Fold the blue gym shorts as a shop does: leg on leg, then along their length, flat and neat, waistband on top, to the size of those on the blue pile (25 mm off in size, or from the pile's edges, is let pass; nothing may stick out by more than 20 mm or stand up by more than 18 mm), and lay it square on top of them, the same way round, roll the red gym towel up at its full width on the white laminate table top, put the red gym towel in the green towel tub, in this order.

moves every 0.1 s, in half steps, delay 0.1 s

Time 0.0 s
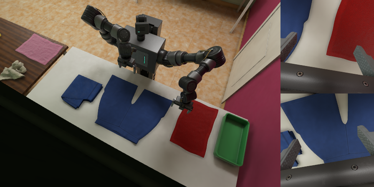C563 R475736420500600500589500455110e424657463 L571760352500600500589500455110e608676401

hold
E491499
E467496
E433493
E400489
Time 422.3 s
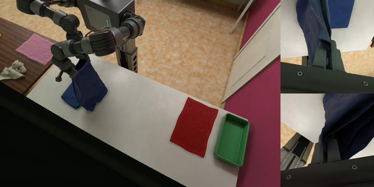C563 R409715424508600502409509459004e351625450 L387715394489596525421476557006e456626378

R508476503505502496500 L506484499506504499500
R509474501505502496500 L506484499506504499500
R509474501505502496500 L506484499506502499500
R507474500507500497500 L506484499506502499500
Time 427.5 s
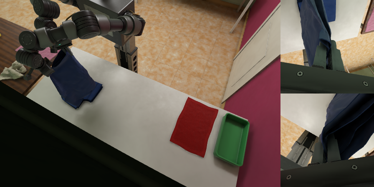C563 R394681408514599507406515470004e354608460 L369685381489593535430468564006e438618395

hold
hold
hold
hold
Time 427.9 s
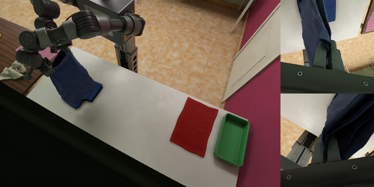C563 R394681408514599507406515470004e354608460 L369685381489593535430468564006e438618395

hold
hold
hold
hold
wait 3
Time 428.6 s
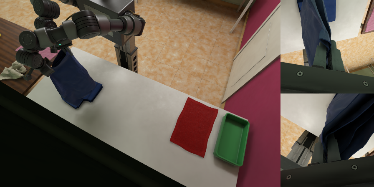C563 R394681408514599507406515470004e354608460 L369685381489593535430468564006e438618395

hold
R502498501
R503502495 L500504493
R503506488 L503510485501500503500
R505510486 L502514482
R505512486 L502514482
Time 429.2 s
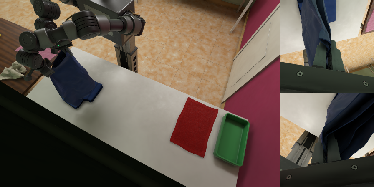C563 R394681407514599507406515470004e355608459 L369686380488593535431467564006e438618395

R502514489 L500514486501500503500
R500514493 L498514489
R499512494 L498514492
R501512496 L497516493501500503500
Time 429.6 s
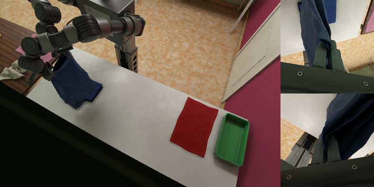C563 R394685404514599507406515470004e356610457 L370689377487592536431466564006e438621393

R501514498 L499518494
R501516498 L498518496
R500518500 L497518498
R497518505 L494520501
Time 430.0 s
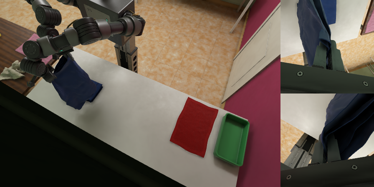C563 R394688403514599507406515470004e355613455 L369693377487592537431465563006e438623391

R494520508500502500500 L491522506499502502500
R493520510 L489522509
R492520512500504500500 L488522511
R492520512 L489522509
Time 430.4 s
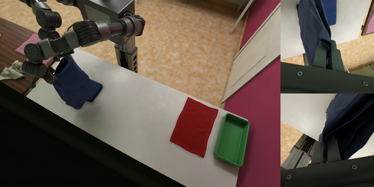C563 R393692404514599507406515471004e353615455 L368696378487592537432465564006e437625390

R492522512499502502500 L489524509
R495522511 L489522509499502502500
R494520513499502502500 L490522510
R495520514 L489522512
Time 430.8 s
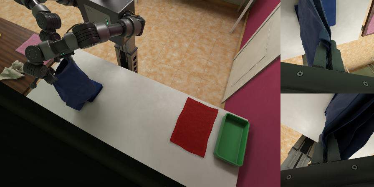C563 R391697406513599506405515472004e349617455 L366701380487592537432464565006e436628390

R494520515499502502500 L491524513
R494522515 L490524515497500501500
R493520517 L491522513
R495520518499502502500e485504504 L490520515497500501500
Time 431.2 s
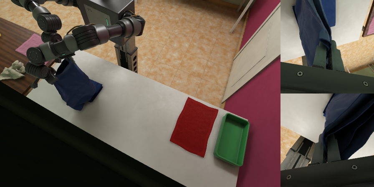C563 R390702408513599505405514472004e344620455 L364706383487592536433465565006e434631390

R494518520e485502507 L491518516
R494518520499502502500 L491516516
R494514520 L490512515497500501500
R494512520499500502500 L489510517
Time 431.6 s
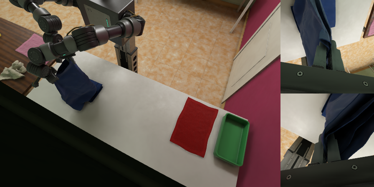C563 R388706412512599504404513473004e341621457 L362710386487592536433465565006e433632390

R491512520499498502500 L489506517496498502500
R490510522496496502500 L491504516496494502500
R490508525496494502500 L493502514496492502500
R489508527498494503500 L493502517496492502500
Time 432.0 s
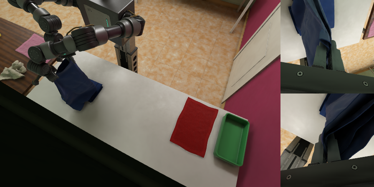C563 R386709416511599503405511471004e337622458 L360711390486593534431467565006e433632390

R486508527498494503500 L493502517494492501500
R486508527498494503500 L490502518494492501500
R485506529498494503500 L490502518496492502500
R485506529498494503500 L492500519496492502500
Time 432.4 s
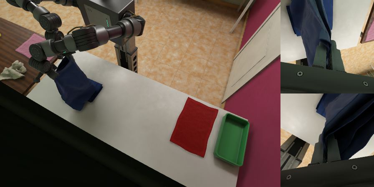C563 R383710420509600501406509467004e333622461 L359712393484594530428468562006e434632389

R485506529498494503500 L493500517497492501500
R487506530498494503500 L492498519497492501500
R485504529496494502500 L490500518494492501500
R485504529496494502500 L490500518494492501500
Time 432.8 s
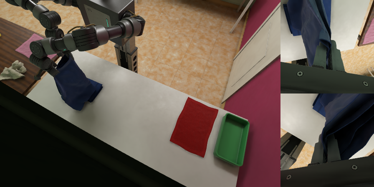C563 R380712426507600500408506462004e330622464 L358712397483594528425469558006e434632390

R485504529498494503500 L489498519494492501500
R485506529498494503500 L491498520497492501500
R485504529499494502500 L492498519496492502500
R485504529499494502500 L492500519494492501500
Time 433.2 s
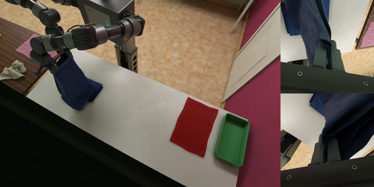C563 R377713431505600498409504458004e326622467 L356712401481595525422470555006e433631391

R485504529499494502500 L491498520494492501500
R485504529498494503500 L490498522496492499500
R485502529498496503500 L490498522496492499500
R486502527498496503500e488492518 L491498520497494501500
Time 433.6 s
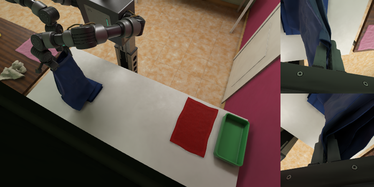C563 R374714436504600497411502454004e323622471 L354712406480596521419472552006e431631393

R492502519e492494512 L494498513497496501500
R496500509500498500500e498496506
R501500503
hold
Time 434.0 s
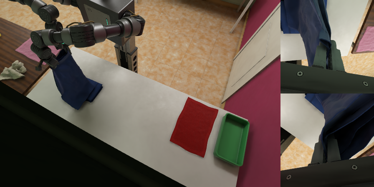C563 R372714439504600496412501452004e321621472 L353712408480596519418473551006e430631393

hold
hold
hold
hold
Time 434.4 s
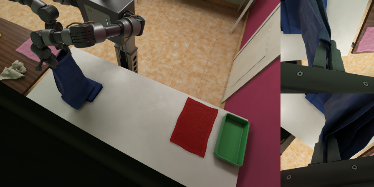C563 R372714439504600496412502452004e321621472 L353712408480596519418473551006e430631393

hold
hold
hold
hold
hold
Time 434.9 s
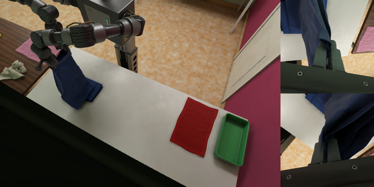C563 R372714439504600496412502452004e321621472 L353712408480596519418473551006e430631393

hold
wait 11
R497498508 L496498502499498502500
R491498513499500502500 L493498507
R489500517 L490496510498496503500
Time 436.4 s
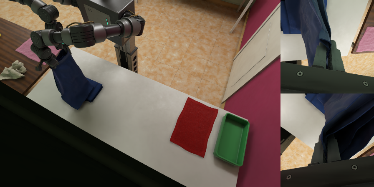C563 R372714439504600496412502452004e321621473 L353712408480596519418472551006e430631393

R489500517499498502500 L489496512
R490500518499498502500 L491496513
R489500517 L490498510499498502500
R489500517497500501500 L490496510498496503500
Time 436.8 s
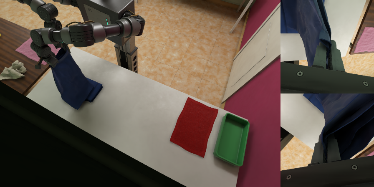C563 R370714442503600495413500451004e319621476 L351711411478596518418472550006e429631395

R489498517497498501500 L490496510
R489498517499498502500 L490496510
R489498517 L490496510499496502500e494492513
R489500517499498502500 L490496510e495492511
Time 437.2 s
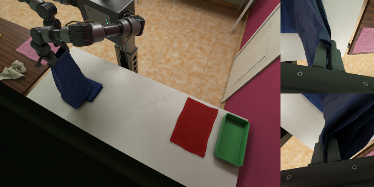C563 R367714445503600494413499450004e316621479 L349711414477596518418471549006e427630397

R490500515 L490496510498496503500
hold
R498500506 L499500502
hold
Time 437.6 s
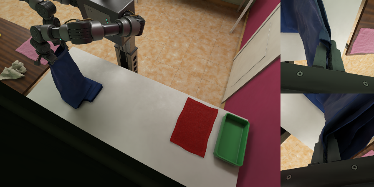C563 R366715447503600493414499450004e315622481 L347711416475596516417471547006e427630398

hold
hold
hold
hold
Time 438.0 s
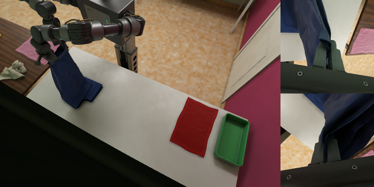C563 R366715447503600493414499450004e315622481 L347711416475596516417470547006e427630397

hold
hold
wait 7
R498502506500498500500 L495502504500498500500
R496506509500496500500 L490504508502496501500
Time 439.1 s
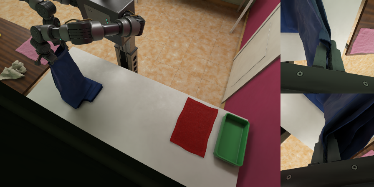C563 R366715447503600493414499449004e315622481 L347711416475595517417470547006e427630398

R495508511502496501500 L486508510
R492510512503496499500 L485508511502494504500
R492512512503496499500 L486510510502494504500
R490512510501496498500 L486512510502494504500
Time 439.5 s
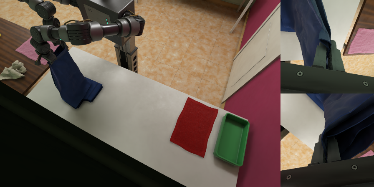C563 R364717449503600494415500447003e313624482 L344713419474595518416468544006e425633398

R490514510500496500500 L486514510
R488516514 L486516510502498504500
R485520514 L485520511502500504500
R485522514502500501500 L485522511501500506500
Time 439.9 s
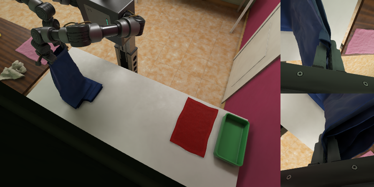C563 R362720451503600494416500445003e311626483 L342716420472594519416467542006e423635399

R484524513 L484526509501500506500
R484526513501500503500 L485526507
R484528513e491516503 L487528508502498504500
R483528515 L486528510501498506500
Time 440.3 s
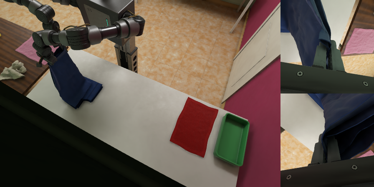C563 R358725454502600495416499445003e308631484 L339722423469593520417464542006e421641399

R483526515 L487526508
R483526515502500501500 L487526508501500506500
R483526515 L487526508
R484526513501500503500 L488526507502500504500
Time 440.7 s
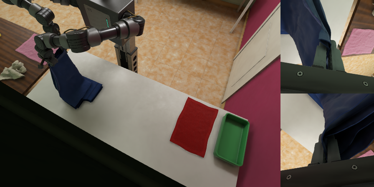C563 R354731456502600495416499445003e305635485 L336728425467592521418461542006e419646399

R485524511 L488524507
R485526514 L488524507501498503500
R483526515502500501500 L487524508501498506500
R483526515 L487524508
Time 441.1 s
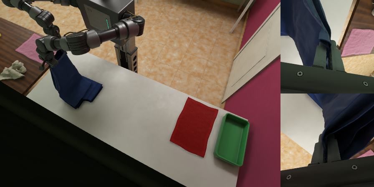C563 R352735458501600495416498445003e303639486 L334732426465591522418459541006e418649399

R484524513501500503500 L488524507501500503500
R485526511 L489524505501500503500
R488526511501500503500 L491524503502500504500
R490524510 L492524502
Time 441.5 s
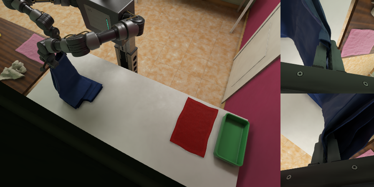C563 R348741460500600496417498445003e301644488 L332737428464590523419457541006e416653400

R493522507501500503500 L494522501501500506500
R495522507 L497522501
R499522504502500504500e503512485 L499520497
R501520503e512510479 L501518496
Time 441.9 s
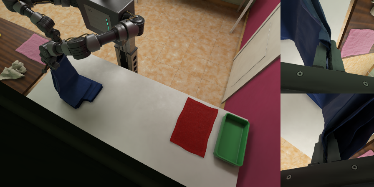C563 R347746461499600496417497445004e300649487 L330742429461589524421455540006e416658400

R502518501502500504500 L503518495
R503518502502502504500 L503518495
R506518502 L505518496
R507516500502500504500 L506516495
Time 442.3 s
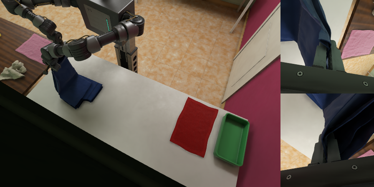C563 R347749461497600498417496445004e301650484 L331745428461589524421455541006e416660400

R504510501 L505510493
hold
hold
L501500498
